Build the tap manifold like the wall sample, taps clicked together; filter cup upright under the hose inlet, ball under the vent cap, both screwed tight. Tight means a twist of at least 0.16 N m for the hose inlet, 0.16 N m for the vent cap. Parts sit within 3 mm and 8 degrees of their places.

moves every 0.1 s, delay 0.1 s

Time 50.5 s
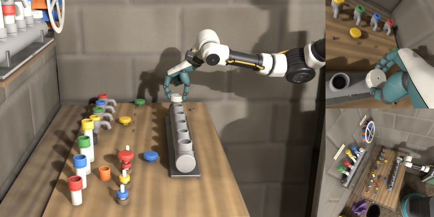C519 R513610598499600500423500564036t515521624i524573625m506571625r490543556l478542551e609583575

R501498499501555499500
R501498499501555499500
R501497499501554499500
R501497499501547499500
R501497499501539499500
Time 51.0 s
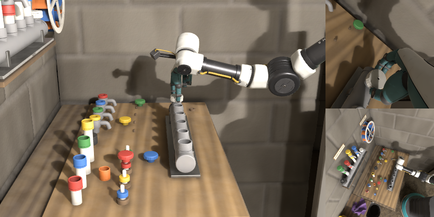C519 R513610598499600499499501600036t515520624i524571625m506570624r490543556l478542551e591580556

R502497499500535500500t503519496i499491498m500494498
R502497500500524500500t502508499i499496500m500497500
R501497500500511499500t500499500i500501500m500501500
Rt501498500i500503500m500502500
R502497499500501500500t501496500i500505500m500505500
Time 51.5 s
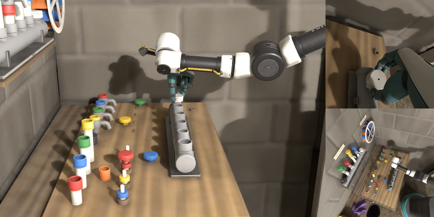C519 R513610598500600500547500588038t514518624i524572625m506571625r490543556l478542551e578566549

Rt502495500i500506500m500508500r500499502l500499501
Ri500505500r500498506l501498505
Rt500498500r500499505l500499503
Rt500501500r500499503l501498504
Rt500501500r500500502l501498503
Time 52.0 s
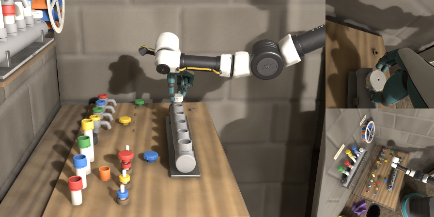C519 R513610598500600500548500588051t515513624i524579625m506580625r490541561l478540555e577566549

R501497499500499500500i500501500r500500502
R501498499500490500500r500500502l500500502
R501498499500476500500r500500502
R502499499500467500500r500500502
R502498500500459501500r500500502l501501501
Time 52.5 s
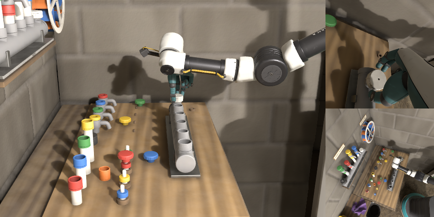C519 R513610598500600500522500598051t515514624i524580625m506580625r490541564l478539558e585575552

R502498500500452501500
R501498499500448500500
R501498499500447500500
R500498499500446501500
R500498499500447501500
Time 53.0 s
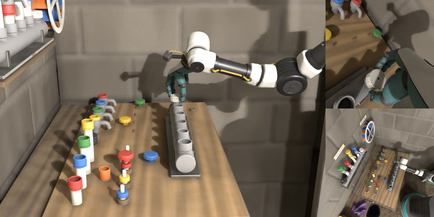C519 R513610598500600500436500577051t515514624i524580625m506580625r490541565l479539559e607584572

R501497499499447500500
R501497499499447500500
R500497499499451501500
R500497499499456501500
R500497500499459500500
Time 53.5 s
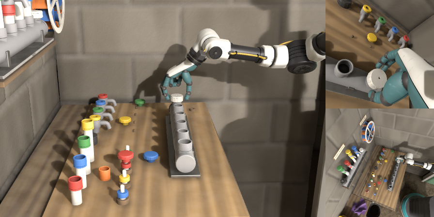C519 R513610597501600501400501499051t515514624i524580625m506580625r490541566l479539559e617570591

R500497501499461500500
R500497500499461500500
R501498500500462501500
R501498499500465501500
R501498498500467500500
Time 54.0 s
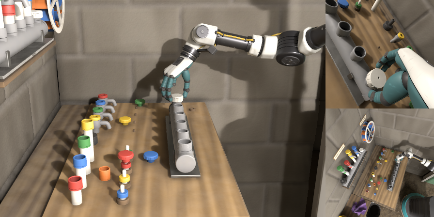C519 R513610598500600500422500437051t515514624i524580625m506580625r490541566l479539559e605565588

R501497498500470500500
R502498497500479500500
hold
R503498499501498500500
Rt500504500i500497500m500497500
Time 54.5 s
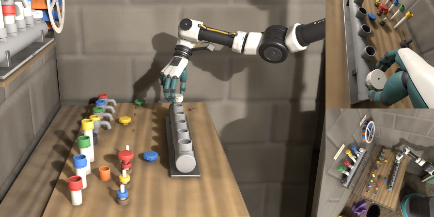C519 R512610597500600500445500417051t515514624i524580625m506580625r490541566l479539559e592560580

Rt500505500i500495500m500496500
Rt500505500m500496500
Rt500504500i500496500m500496500
Rt500504500i500496500m500496500
Rt500499500i500496500m500496500
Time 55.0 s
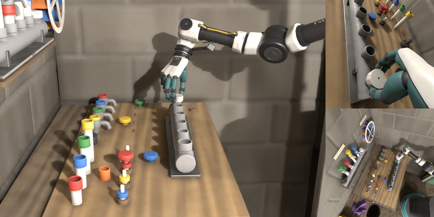C519 R512610597500600500445500417039t515519624i524573625m506573625r490541566l479539559e592560580

Ri500496500m500496500
Rt500503500i499500500m500499500
Rt501513498i499497499m500497499r500500499l500500499
Rt501520496i499494499m500494498r500500497l500500497
Rt501521495i499491498m500492497
Ri499490498m500490497r500500497
R502497498i499489498r500500497l501501498
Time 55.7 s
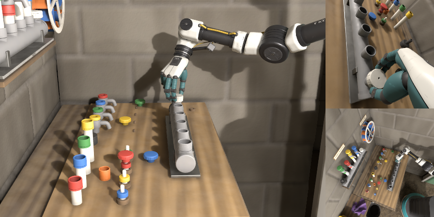C519 R512610598500600500445500417036t515521624i524573625m506572625r490541563l479539557e592560580

Rl501501498
Ri499490498r500500497l501501498
Rl500500498
Rt502520495r500501497l500500498
R502497499500504500500
R502497500500516500500r500501498l500501498
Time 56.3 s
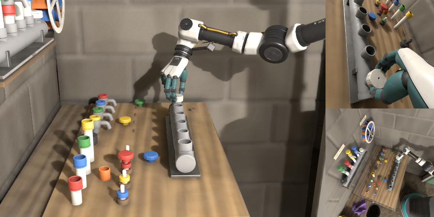C519 R512610598500600500443500418036t515521624i524572625m506572625r490541558l479540553e593561581

R502498500500526500500
R502498499500530501500
R502498499500534500500t502520496r500501499
R502498499500537500500
R502498499500539500500
